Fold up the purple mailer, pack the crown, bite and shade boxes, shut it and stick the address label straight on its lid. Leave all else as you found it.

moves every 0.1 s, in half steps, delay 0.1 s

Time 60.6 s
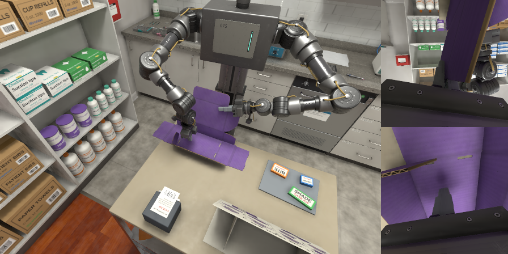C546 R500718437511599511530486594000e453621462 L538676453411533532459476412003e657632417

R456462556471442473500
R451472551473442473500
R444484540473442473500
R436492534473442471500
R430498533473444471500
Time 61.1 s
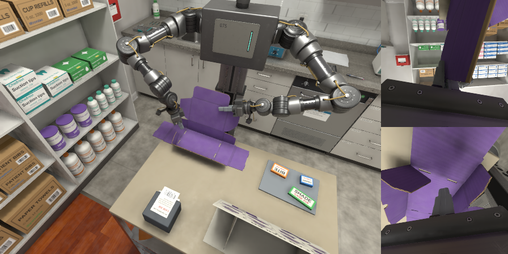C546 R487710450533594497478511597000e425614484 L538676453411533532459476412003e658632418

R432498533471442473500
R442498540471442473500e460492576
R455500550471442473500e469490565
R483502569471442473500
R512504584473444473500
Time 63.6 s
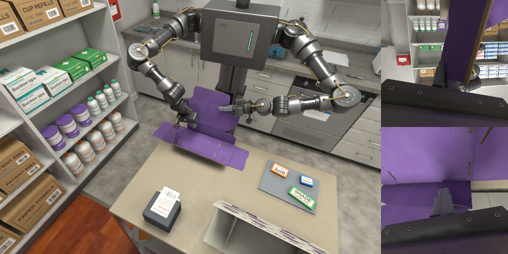C546 R506712453536591519413525543000e439615470 L538676453412533533458476412003e657632417

R463454446505540511500e488462503
R470458459505546513500
R482474476503532508500
R493492491
hold
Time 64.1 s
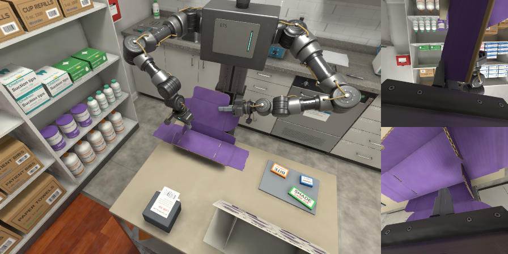C546 R500703443533594511428517568000e436607471 L538676453411533533459475412003e657632417

hold
hold
hold
R498502502
hold
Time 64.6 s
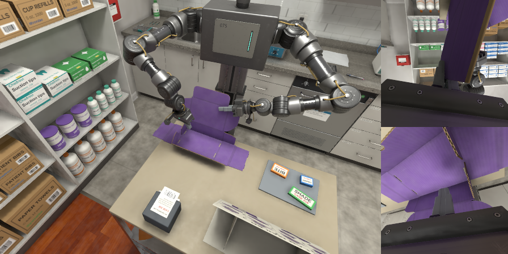C546 R500703443533594512428517568000e436607471 L538676453411533533459476412003e657632417

hold
hold
R488496495503528508540
R477490490506554517540
R471488487506566519540
R471490487506566519540
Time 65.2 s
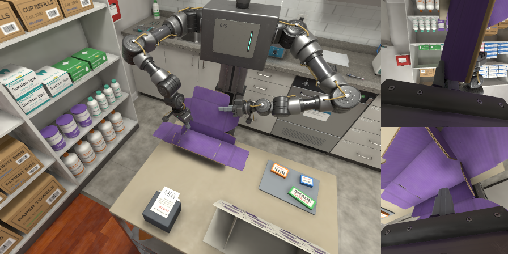C546 R497702443529595507442511581004e435607472 L538676453411533533459476412003e657632417

R473490489508566519540e502488496
R473492489508566519537e507486493
R473494489506566519500e511492489
R471498489506564519500e513492487
R471502491508564519500
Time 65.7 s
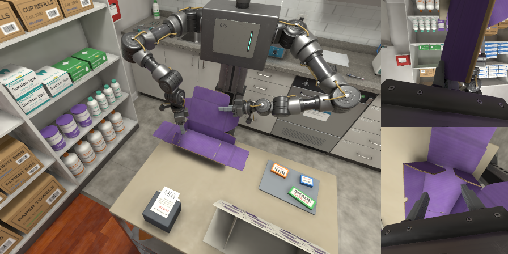C546 R490700440514599500498500600070e435605472 L538676453411533533459476412003e657632417

R475508491508560517500
R483518494505544513500
R488526497503526508500
R494524499502512504500
R498518502
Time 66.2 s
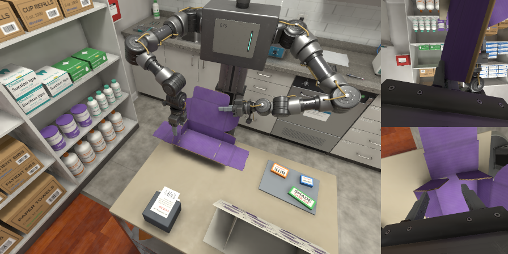C546 R485703438501600502543498590070e439607469 L538676453411533533459476412003e657632417

R503510508
R508510519
R511510525
R511512525
R512514523
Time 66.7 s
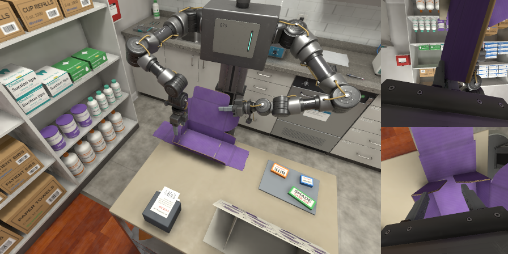C546 R486705442500600501544499590070e440609469 L538676453411533533459475412003e657632417

R511516525
R510518523
R508520519
R503522510
R500524504
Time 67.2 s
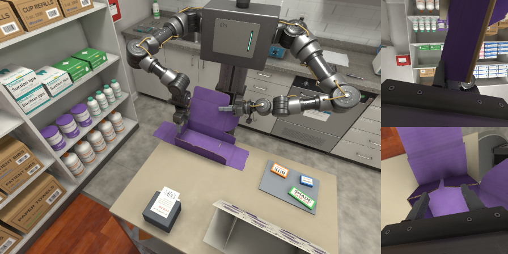C546 R489707448500600501544499590069e440611469 L538676453411533533459475412003e657632417

hold
hold
hold
L503510506490502503532
L515508514477502510500
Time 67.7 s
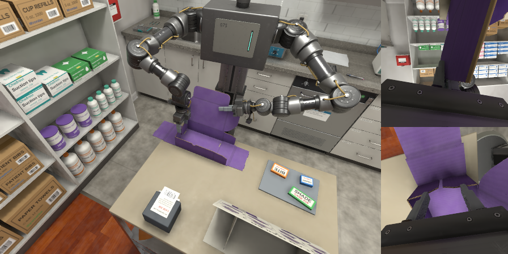C546 R489707448500600501544498590067e440612469 L538676454411533532459474413003e657632417

L533498509477502512500
L555488498479500510500
L574480483
L589474473496500502500
L594474467496506500500e588430541
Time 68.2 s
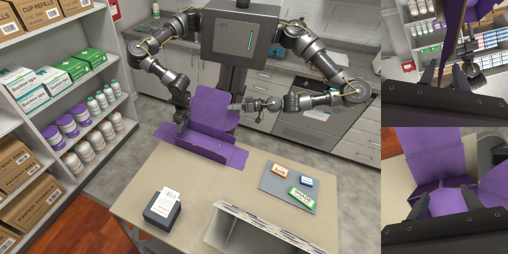C546 R489707448501600502544498590067e440612469 L553674454409531527461456419035e671630424

L590484467492514499500e569434537
L574510467482528500500
L555534469470540499500
R498524502 L541550470464550498500
L535558471462554498500
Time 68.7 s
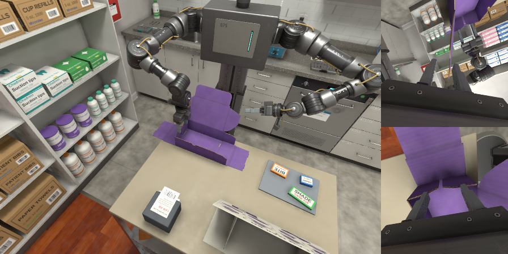C546 R489707448500600502544498590068e440612469 L574676447417537541445443439035e686617432

L535562471462554498500
L533558473464550498500e445482452
L518536482476532498500e459484466
Le483492486
hold
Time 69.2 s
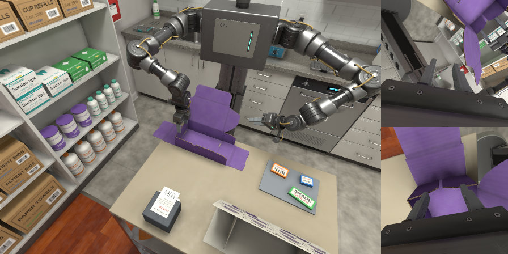C546 R489707448501600502544498590067e440612469 L581688441436552557429432482035e675613422

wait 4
L496502498
hold
hold
hold
L481540486484522498465
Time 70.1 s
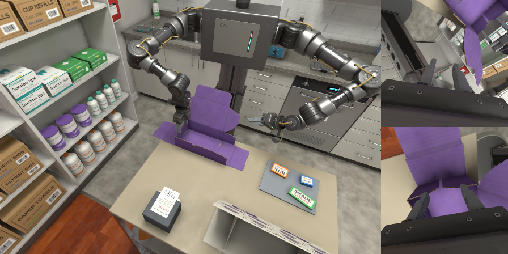C546 R489707448501600502544498590067e440612469 L581688442437552557428432482035e674613421

L466578474468542499500
L455596469462550498500
L456592473464546498500
L451568489474532499500
L443544504486518499500
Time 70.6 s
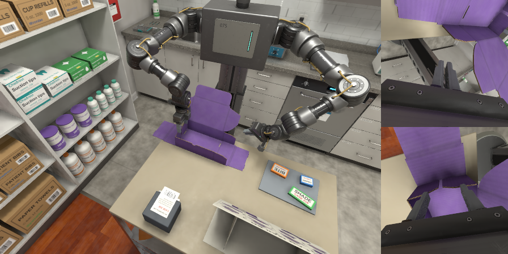C546 R490708448501600502544498590067e440612469 L574706437456567560429433523000e651617410

L439526508492508497500
L440516500496502496500
L448508479495500493500
L452504459493498489500e439486490
L449500453491498485500e425480488
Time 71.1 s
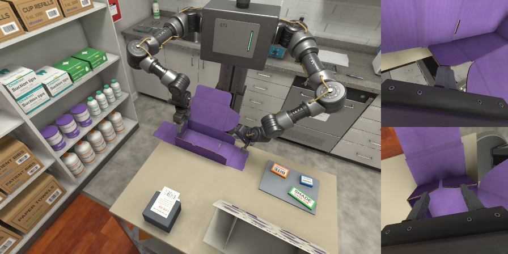C546 R490707448501600502544498590067e440612469 L559713436464573558430438535000e632621407

L441500464492498483500e420482494
L438500482490498483500
L436502497488500481500
L436502512488500479500
L441500522488498481500
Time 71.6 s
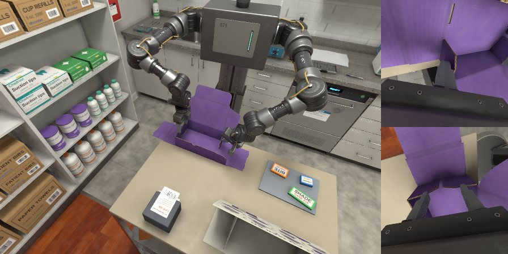C546 R489708448500600502544498590067e440612469 L545713430475583551421453539000e611617406

L451500531488498481500
L464502539488500481500
L478502538491500485500
L491502533495500489500
L498502518
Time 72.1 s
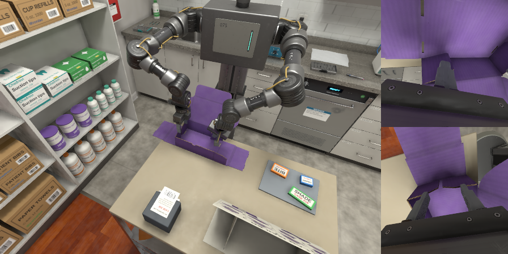C546 R489707448501600502544498590067e440612469 L534713439490590541414471542000e592615409

L498498498498500498500
L495476467494498499500
L489452433488498503500
L495444413477496506500
L505448408467494507500e528434485
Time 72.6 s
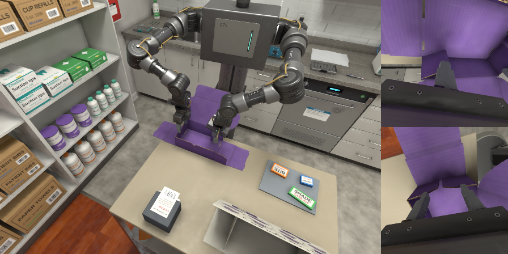C546 R490707448501600502544498590067e440612469 L532708434491593535413475543000e591610409

L520466400457492508500e539442488
L527484390451492509500e544462486
L526498386449490511500e541480490
Re502516502 L522510388451490511500e531496493
L509540412459492508500
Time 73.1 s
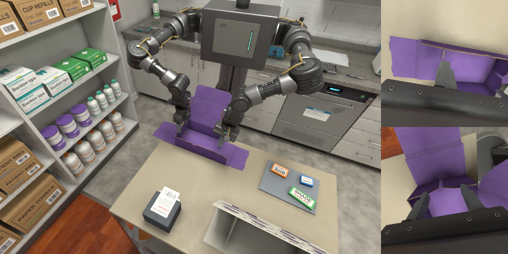C546 R490707448501600502544498590067e440612469 L538700407482598496412485544000e601598405

L500568442469496505500
L503568488484498502500
L509550529496500500500
L508526555504500498500
L501510564506500497500
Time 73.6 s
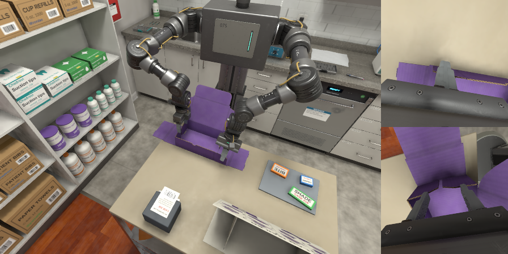C546 R490708448501600502544498590067e440612469 L540712398478594474410492544000e602607405

L483506567508500497500
L466506561511502495500
L451504547511502495500e440498516
L440502534511500495500e436498520
L435500522509500495500
